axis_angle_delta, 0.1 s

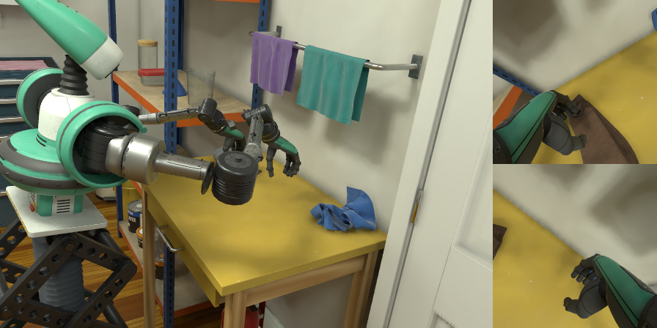R 600 -199 978, 0 0 -100, 99 -14 0, 40, tips 15 19 124, 21 74 125, 4 74 125, -12 75 122, -28 76 110. L 589 25 944, 7 0 -100, -99 -11 -7, 45, tips 15 -17 124, 21 -77 126, 4 -77 125, -13 -77 122, -28 -79 110. Base. Camera -272 -1127 1515, 58 72 -38, 80 -60 7

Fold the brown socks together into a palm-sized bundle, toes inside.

right position: 0.0 0.0 0.0; gripper: 4.0; thumb: 0.0 0.0 0.0; index: 0.0 -0.1 0.0; middle: 0.0 0.0 0.0; ring: 0.0 0.0 0.0; little: 0.0 0.0 0.0
left position: -3.7 -1.0 -0.8; rotation: 0.05 -0.47 -0.88 7.4; gripper: 4.8; thumb: 0.0 0.2 0.0; index: 0.0 -0.1 0.0; middle: 0.0 -0.1 0.0; ring: 0.0 -0.1 0.0; little: 0.0 -0.1 0.0
base: 0.0 0.0 0.0
